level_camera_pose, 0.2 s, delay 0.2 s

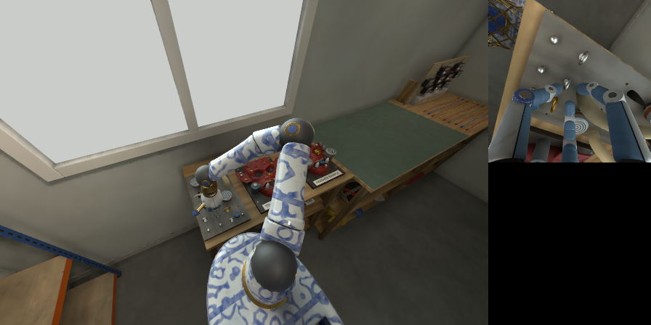R -134 697 364, 0 100 0, -43 0 90, 27, tips 0 -22 147, 19 11 146, -18 11 146. Base. Camera 1612, 0 72 69, 100 0 0
R466674341500600500457500590027t500500500i500500500m500500500 B500500500

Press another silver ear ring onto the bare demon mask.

R466675341500600501457499590027t500501499
